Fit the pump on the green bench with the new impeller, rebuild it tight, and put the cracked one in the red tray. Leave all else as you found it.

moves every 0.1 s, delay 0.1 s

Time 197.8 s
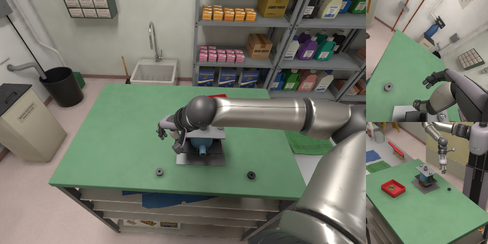C548 R486619329501600500421500561038t513514604i520565606m505564605r492534555e576564302 E478548

R478557484500493501500
R485556489500494500500
R491547493500495500500
R495535496
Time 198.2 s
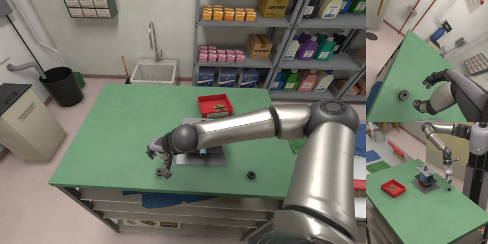C548 R479638324500600500416500555038t513514604i520565606m505564605r492534555e568570308 E478548

R498520498
hold
hold
hold
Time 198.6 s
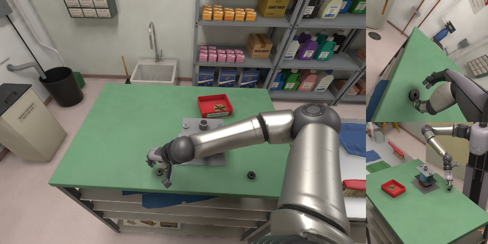C548 R478645323500600500415500553038t513514604i520565606m505564605r492534555e567572309 E478548

R500504499
R500510499
R500515499500499500500
R500516499
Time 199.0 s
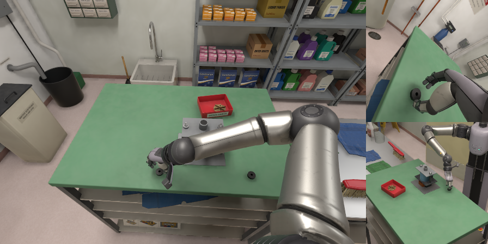C548 R478648323500600500415500553038t513514604i520565606m505564605r492534555e567573309 E478548

R500515499
R500513499
R499508499
hold
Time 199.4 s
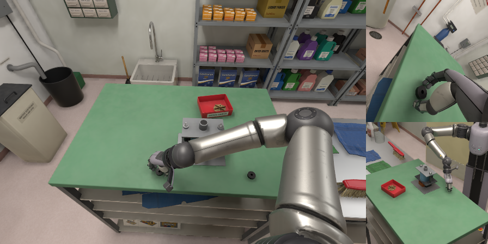C548 R478653323500600500415500552038t513514604i520565606m505564605r492534555e566576310 E478548

hold
hold
Rt500504500i500495500m500496500
Rt500505500m500495500
Rt500505500i500494500m500495500
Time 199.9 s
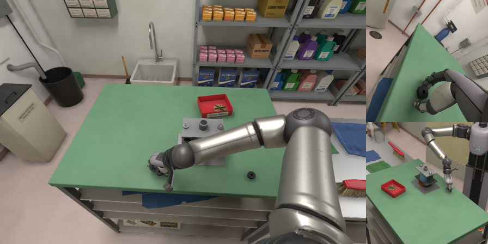C548 R478653323500600500415500552032t513517604i520561606m505561605r492534555e566576310 E478548

Rt500504500i500494500m500495500
Rt500504500i500494500m500495500
Rt500504500i500494500m500495500
Rt500499500i500499500m500495500
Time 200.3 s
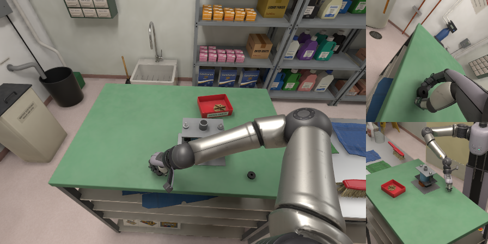C548 R478653323500600500415500552023t513520605i520555606m505556605r492534555e566576310 E478548

Rt500503499i500497499m500499499
Rt500508498i500496498m500498498r500500499
Rt501512497i499495498m500498498r500500497
Rm500497499
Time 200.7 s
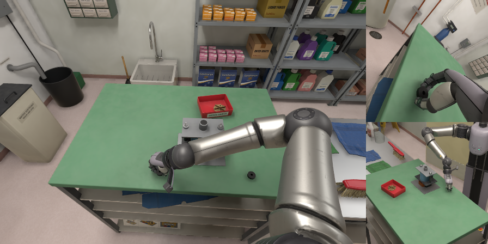C548 R478653323500600500415500552022t513521604i520554605m505555605r492534554e566576310 E478548

Rt501510498i499495499m500496499
Rr500500498
Rr500500498
Rt501510498r500500498
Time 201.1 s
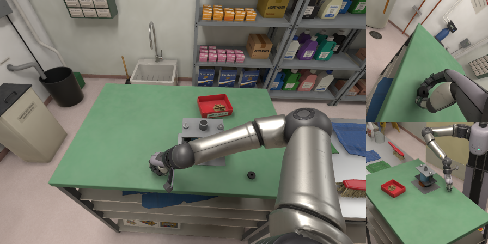C548 R478653323500600500415500552021t513521604i520554605m505555605r492534550e566576310 E478548

Rr500500498
Ri499494498m500495498r500500498
Rr500501498
hold
R499500499
Rt501511498r500501499
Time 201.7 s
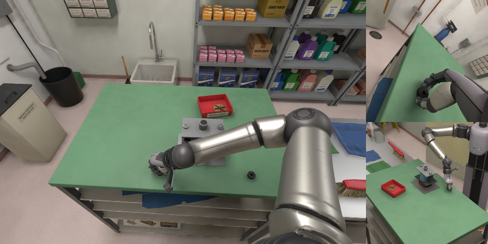C548 R478653323500600500415500552021t513521604i520554605m505555605r492535548e566576310 E478548

hold
hold
R500491499500498500500
R500482500500495500500
R501468501500489500500e510480494
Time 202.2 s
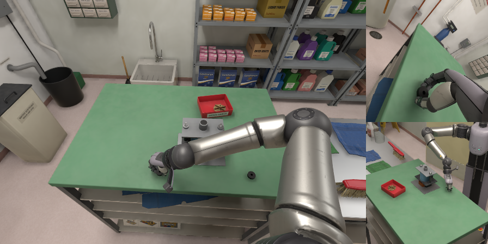C548 R478652323500600500414500551021t513521605i520554605m505555605r492536547e566574309 E478548

R502458503500484500500
R505450506500480500500
R507447509500479500500
R510447512500478500500e517481486
